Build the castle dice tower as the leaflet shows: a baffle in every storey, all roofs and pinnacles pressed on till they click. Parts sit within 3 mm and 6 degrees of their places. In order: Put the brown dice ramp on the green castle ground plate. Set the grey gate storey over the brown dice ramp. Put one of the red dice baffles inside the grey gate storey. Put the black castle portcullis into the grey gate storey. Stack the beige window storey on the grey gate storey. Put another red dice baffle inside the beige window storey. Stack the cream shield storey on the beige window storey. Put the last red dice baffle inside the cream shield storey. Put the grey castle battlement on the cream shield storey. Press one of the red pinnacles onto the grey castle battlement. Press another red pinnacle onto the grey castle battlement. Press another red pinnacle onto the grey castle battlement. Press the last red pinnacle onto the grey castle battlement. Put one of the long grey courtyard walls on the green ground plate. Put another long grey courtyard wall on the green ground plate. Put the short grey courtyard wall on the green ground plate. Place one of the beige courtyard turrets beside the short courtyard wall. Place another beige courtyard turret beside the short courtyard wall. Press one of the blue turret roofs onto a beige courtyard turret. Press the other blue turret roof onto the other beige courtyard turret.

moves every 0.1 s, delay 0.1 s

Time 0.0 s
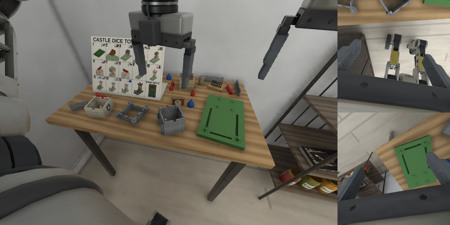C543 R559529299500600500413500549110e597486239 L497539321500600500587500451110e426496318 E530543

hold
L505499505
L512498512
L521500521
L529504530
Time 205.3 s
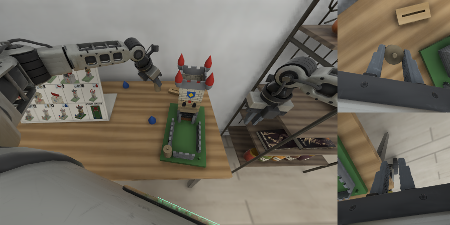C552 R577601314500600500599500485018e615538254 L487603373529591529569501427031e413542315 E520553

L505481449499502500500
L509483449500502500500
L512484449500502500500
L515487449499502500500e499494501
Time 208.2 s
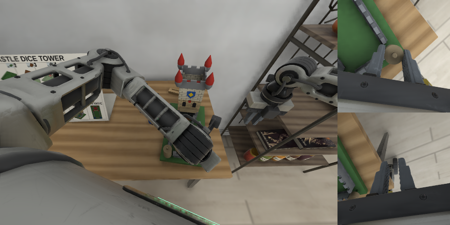C552 R577601314500600500599499485018e615537254 L531610289533591525560501420031e460549323 E520553

Le512474503
hold
hold
hold
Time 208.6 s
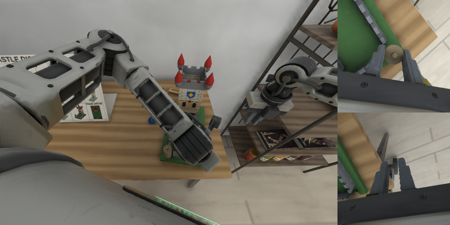C552 R577601314500600500599499485018e615537255 L531610289533591525560500420031e464539324 E520553

hold
L500501501
L500502501
L500504500
L500506500
L500508500
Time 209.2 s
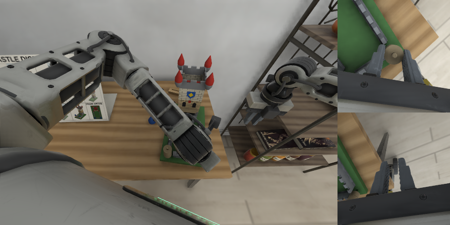C552 R577601314500600500599499485018e615538254 L531611289532591525560501420031e464540324 E520553

L500508500
L500508500
L500507500
hold
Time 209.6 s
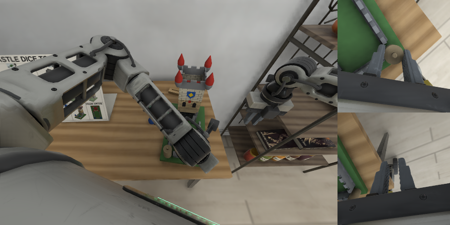C552 R577601314500600500599499485018e615538254 L531615289532591525560500420031e464542324 E520553

hold
hold
L500502500500500500513
hold
hold
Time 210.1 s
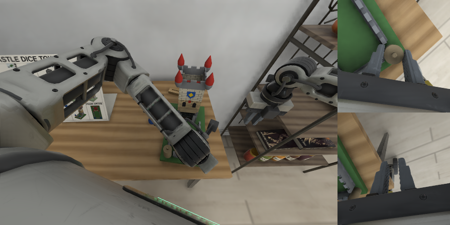C552 R577601315500600500599499485018e615538255 L531615289533591525560500420044e464543323 E520553

hold
L499493500
L499482500e500486503
L493476507499498501500
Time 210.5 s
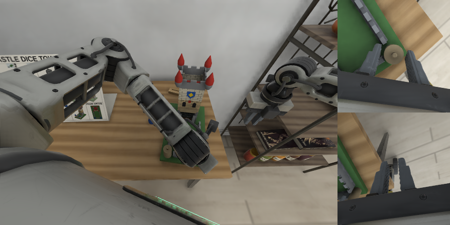C552 R577601314500600500599500485018e615537254 L531615289533591525560500420044e464543324 E520553

L481478519497494503500
L470485529495490505512
L463492535494487506500
L461497537494486507500e455486500
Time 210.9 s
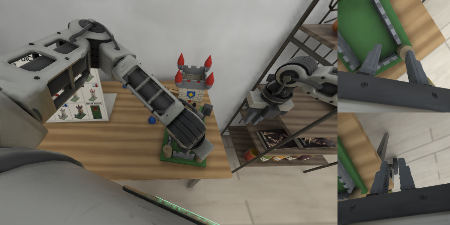C552 R577601315500600500599500485018e615537254 L523606296527593524566500425045e454534326 E520553

L460500537493485507500e455487497
L460502537492485506500e456489494
L460504537492485506500
L461505537492485506500
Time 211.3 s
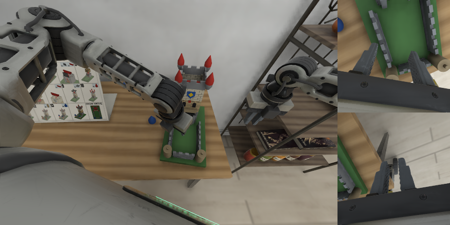C552 R577601314500600500599500485018e615537254 L506605312513598518581499441056e434529325 E520553

L461506536492485505500
L462511535492485504500
L464517533492485504500e481503492
L471521526493488503500
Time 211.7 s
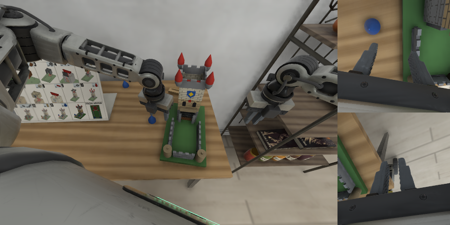C552 R577600315500600500599500485018e616537254 L489608328504600507592499461056e419529320 E520553

L482523516496493502500
L491519508498497501500
L498509503
hold
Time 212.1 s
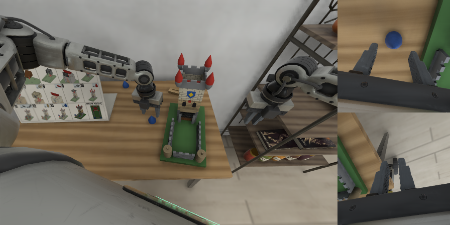C552 R577601314500600500599499485018e615537254 L480617336500600499596500473056e417532319 E520553

hold
hold
hold
L500507500500499500500
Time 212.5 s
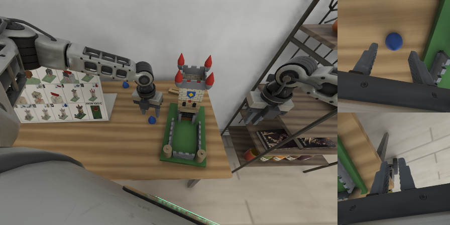C552 R577601314500600500599499485018e615537254 L480618336500600500596500473056e417532319 E520553

L500515499
L500520499
L500521500501500500500
L500520500
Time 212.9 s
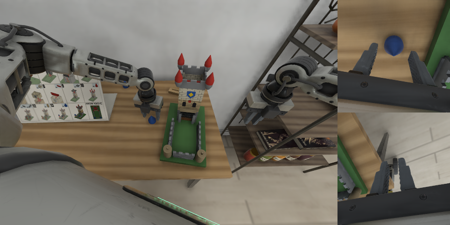C552 R577601315500600500599499485018e615537254 L480624336500600500596500474056e418535319 E520553

L500517500
L500510500
hold
hold
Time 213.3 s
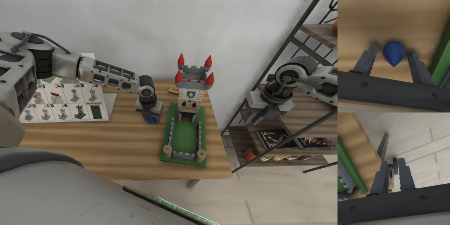C552 R577601314500600500599499485018e615537254 L480630336500600500596500474056e420539320 E520553

L500500501500500500460
L500500501500500500460
L500500500500500500462
hold
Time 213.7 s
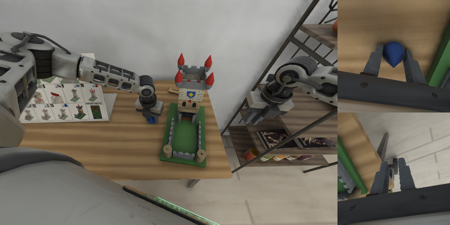C552 R577601314500600500599499485018e615537254 L480630336500600500596500474037e420539320 E520553

L500498500
L500488499e497491500
L502476496500499500500e496486500
L507468485500498500500e496483500
L513465472500497500500e497486500
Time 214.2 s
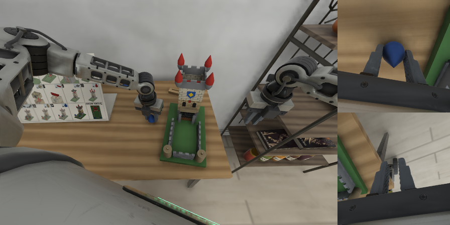C552 R577601314500600500599499485018e615537254 L481625336500600501597500474037e419536320 E520553

L517469462500497501500e502490502
L519475457499496501500e509492505
L521479454499496500500e516494507
L522483453499497500500e522496509
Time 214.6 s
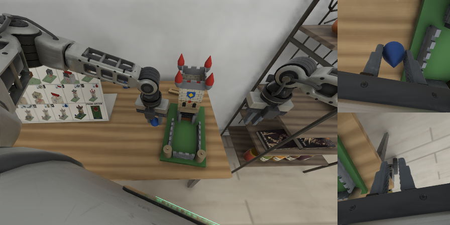C552 R577601315500600500599499485018e615538255 L487612321500600501598500479037e420531321 E520553

L522486453500497500500
L520491454499496500500
L516499463
L512506474
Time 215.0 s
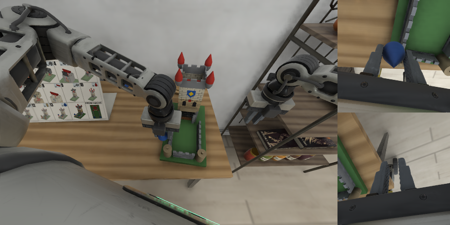C552 R577600315501600500599499485018e615537254 L497604300500600500599500484037e432529324 E520553

L506505487500499500500
L502502496
hold
hold
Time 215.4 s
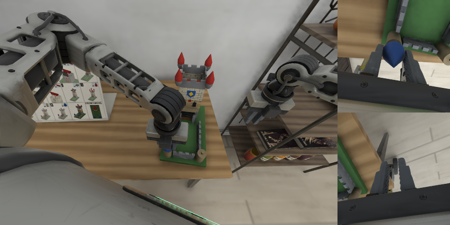C552 R577600315501600500599499485018e616537254 L500606293500600500599500486037e439532326 E520553

L500502501500501499500
L500505501501501499500
L499506500
L500507500
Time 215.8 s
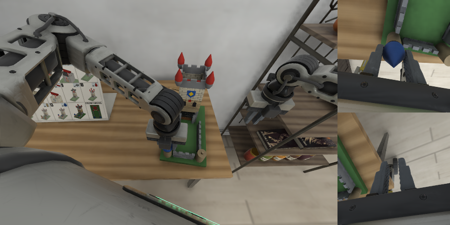C552 R577600314500600500599499485018e616537254 L500608293500600501599500485037e438532325 E520553

L500508500
L500508500
hold
L500502500
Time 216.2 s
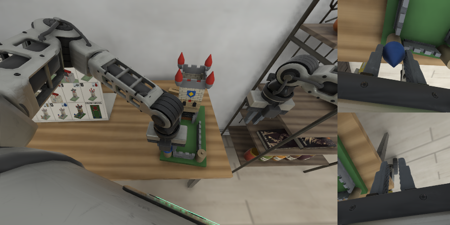C552 R577600315500600500599499485018e616537255 L500610293500600501599500485037e439534325 E520553

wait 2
L500505500
L500508500
L500510500
L500511500
L500511500
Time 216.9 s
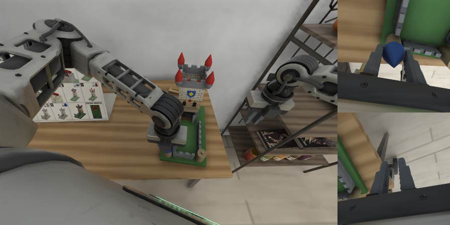C552 R577600315501600500599499485018e616537255 L500611293500600501599500484037e439535326 E520553

L499509500
L499505500
L500500500
L500497500
L500494500
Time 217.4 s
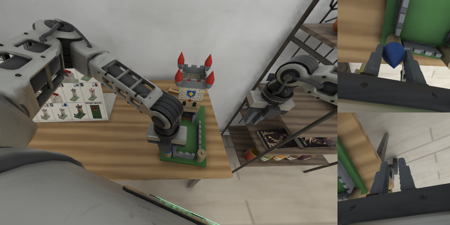C552 R577600314500600500599499485018e615537254 L500611293500600501599500485036e439535325 E520553

hold
hold
hold
L500503501
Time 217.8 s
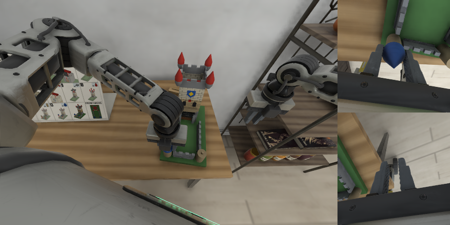C552 R577600315500600500599499485018e616537254 L500609293500600501599500485036e438534325 E520553

L500506500500500500514
hold
hold
L500500500
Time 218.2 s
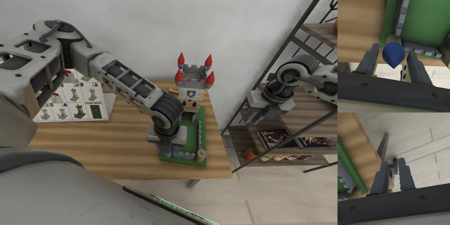C552 R577600315500600500599499485018e616537254 L500611293500600501599500485050e438535325 E520553

L500498500
L500488500
L499478504
L494480522502497499500e481481498
L488489541503493499506
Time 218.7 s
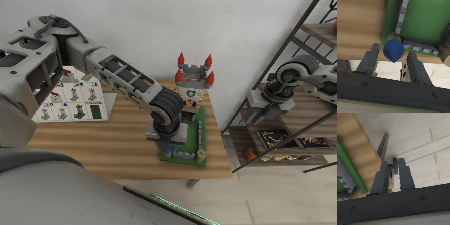C552 R577600314500600500599500485018e615537254 L500606294501600501599500485050e437532325 E520553

L484497551504490500500
L482501553505488500500
L480502553506487500500
L477503553506487501500
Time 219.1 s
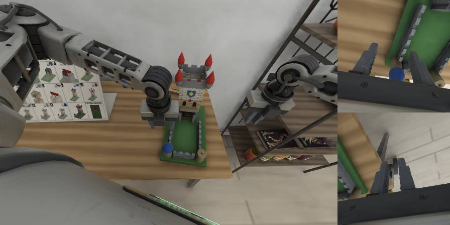C552 R577600314500600500599500485018e616537254 L493603314501600507600499499056e425528322 E520553

L476503553506487501500e483498493
L475504552506487501500e488498494
L474504550506487501500e490499495
L472504549506488502500e492500496
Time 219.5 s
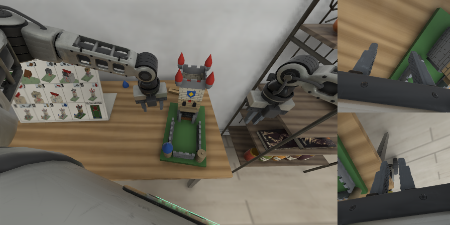C552 R577600315500600500599500485018e616537254 L483605337498599515598499518056e417528319 E520553

L471504549506488502500
L470504549506487502500
L469505548505487502500
L468505546505487502500
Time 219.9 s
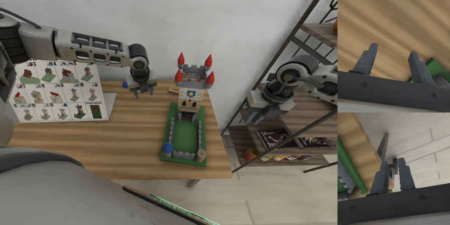C552 R577600314500600500599499485018e616537254 L471606358491597522593500537056e414528317 E520553

L467505545506488503500e504502502
L465506544506488503500e509503505
L464506544505487503500
L464508542505487504500
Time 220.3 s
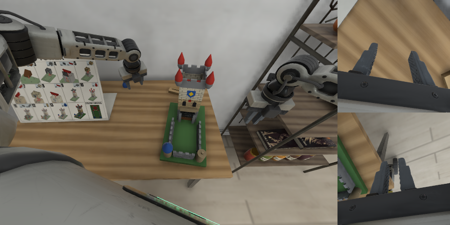C552 R577600315500600500599500485018e615537254 L456609378483595527584500554056e416530318 E520553

L463509540505488504500
L464510537504489503500
L471511529503493502500
L480512520
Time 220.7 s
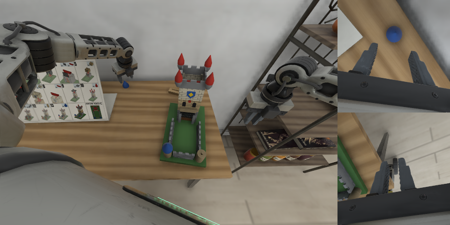C552 R577601314500600500599499485018e615537254 L439613396473592528573500569056e423536321 E520553

L491508511
hold
hold
hold
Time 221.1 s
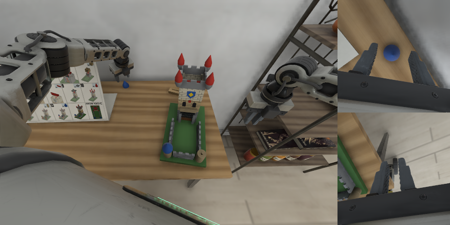C552 R577601314500600500599499485018e615537254 L434617401472592529571500570056e427540322 E520553

L500500500
hold
L500501500
L500507500
L501515499
L501519499500499500500
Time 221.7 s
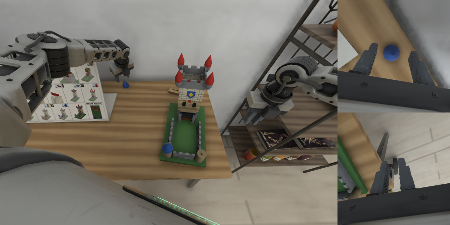C552 R577601315500600500599499485018e615537255 L434618401472591529571500570056e428541322 E520553

L501520500
L500520500
L501517500
L500510500
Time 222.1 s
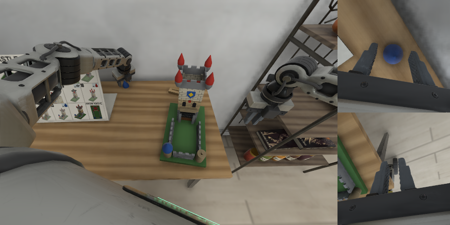C552 R577601314500600500599499485018e615537254 L434626401472592529571500571056e432546322 E520553

hold
hold
L500500500500500500460
L500500500500500500460
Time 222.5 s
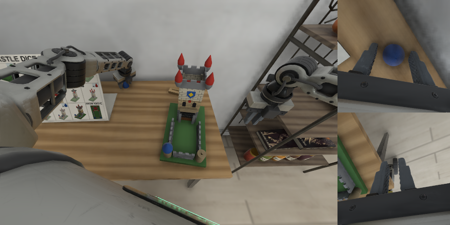C552 R577601315500600500599499485018e615537254 L434629401472591529571500571056e434548322 E520553

L500500500500500500463
hold
L500498500
L501488498e490487502
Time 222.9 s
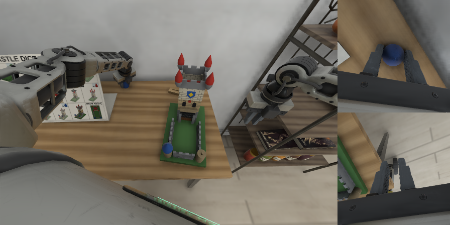C552 R577601314500600500599499485018e615537254 L434629401472591529571500571037e434548322 E520553

L503478494500501500500
L508477483500503500500
L514480472500505500500
L520483464500507500500
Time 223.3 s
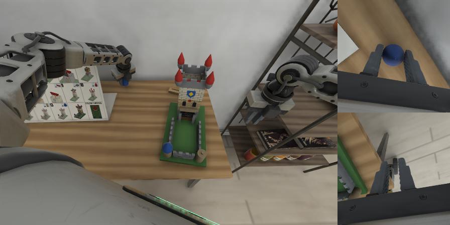C552 R577600315500600500599499485018e616537254 L437620396472591530573500568037e425540321 E520553

L524485458499509500500
L527488455499510500500e478485490
L529490455499510500500e484487492
L531491455499510500500
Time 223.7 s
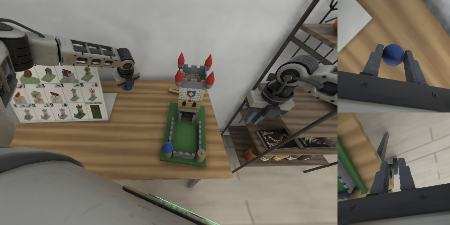C552 R577600315500600500599500485018e616537255 L447614378477591534582499558037e413532317 E520553

L532491455499511500500
L532492456500511500500
L533493457500510500500
L535493458500510500500e510498506
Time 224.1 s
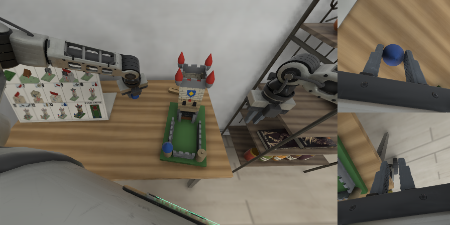C552 R577599315500600500599499485018e616537254 L461609358482591537590499544037e409529315 E520553

L536493458499511500500e515496509
L535494458499511500500e519499510
L535495458500510500500e523500512
L537495459500510500500
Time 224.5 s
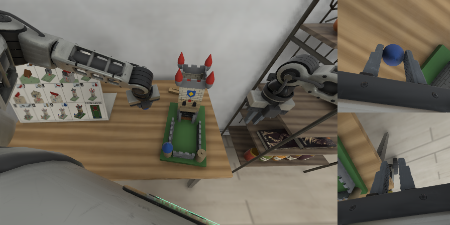C552 R577600315500600500599499485018e616537254 L476607340488591539596500529037e415529318 E520553

L538495460500511500500
L538495460499511500500
L539496461499510500500e544503512
L540496462500510500500e551504509
